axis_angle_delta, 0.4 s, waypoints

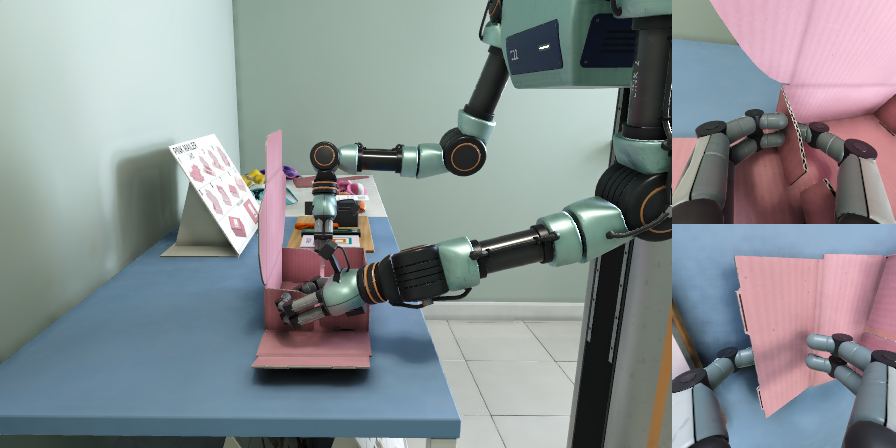R 470 -240 12, 1 31 -95, 0 95 31, 43, tips 0 -31 129, 12 30 131, -12 29 130. L 524 115 50, 87 -35 -35, -32 -94 14, 0, tips 0 12 130, 12 -5 127, -12 -6 131. Base. Camera 434 872 373, 1 -97 -24, -100 -1 0

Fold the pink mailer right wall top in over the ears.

right position: 0.1 4.6 3.7; rotation: 1.00 0.06 -0.01 5.6; thumb: 0.0 0.1 0.0; index: 0.0 0.0 0.0; middle: 0.0 0.0 0.0
left position: -0.2 -0.4 -1.3; rotation: -0.06 -0.14 -0.99 0.7; thumb: 0.0 -1.9 -1.4; index: 0.0 1.4 -0.6; middle: 0.0 1.7 -1.1
base: 0.0 0.0 0.0
